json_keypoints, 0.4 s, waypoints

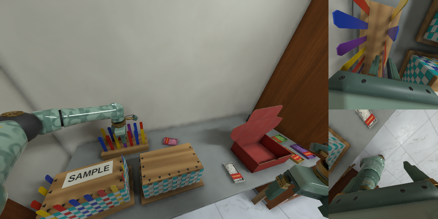R 357 -282 1038, 0 0 -100, 0 -100 0, 110. L 501 388 904, 2 2 -100, -84 -54 -3, 22. Base. Camera 146 27 1409, 80 25 -55, 30 -95 0
{"right": {"points": [357.3, -281.5, 1157.6, 356.9, -216.6, 1037.6, 357.0, -346.6, 1037.6]}, "left": {"points": [498.0, 385.3, 1023.8, 483.2, 376.4, 903.3, 518.1, 398.9, 904.5]}, "base": [0.0, 0.0, 0.000]}

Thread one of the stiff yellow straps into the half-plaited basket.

{"left": {"points": [501.7, 387.2, 1067.4, 480.7, 374.8, 948.1, 515.6, 397.3, 946.8]}}
